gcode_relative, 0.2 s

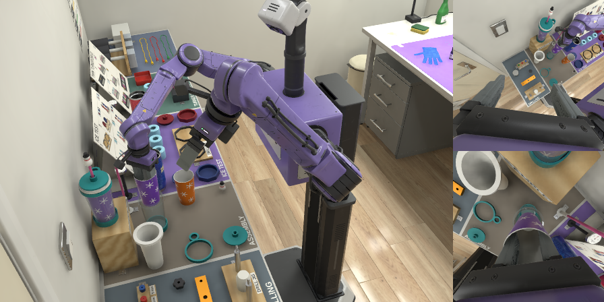R 558 -29 1033, 0 0 -100, 75 -66 0, 41. L 437 390 1440, 39 -33 -86, -67 -74 -2, 94. Base. Camera 547 1139 2019, -18 -77 -62, -96 27 -6

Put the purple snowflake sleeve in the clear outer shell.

T1 G91 G1 X-0.4 Y-0.1 Z-44.5 A0.0 B0.0 C0.0 S52.1
